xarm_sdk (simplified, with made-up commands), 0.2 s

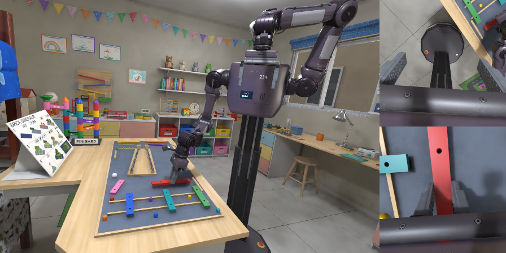R 411 -284 43, 18 -18 -97, -72 -70 0, 25. L 374 27 523, 0 0 -100, 0 -100 0, 110. Base. Camera 1144 97 484, -90 -39 -20, -41 91 10
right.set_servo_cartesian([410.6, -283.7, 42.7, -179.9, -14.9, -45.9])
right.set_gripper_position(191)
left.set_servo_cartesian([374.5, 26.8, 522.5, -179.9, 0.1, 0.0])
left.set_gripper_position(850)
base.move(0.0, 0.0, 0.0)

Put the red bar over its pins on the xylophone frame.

right.set_servo_cartesian([407.2, -313.9, 68.9, -179.9, -14.8, -47.4])
right.set_gripper_position(0)
left.set_servo_cartesian([374.2, 26.7, 522.6, -179.9, 0.1, 0.0])
base.move(0.2, 0.0, 0.0)
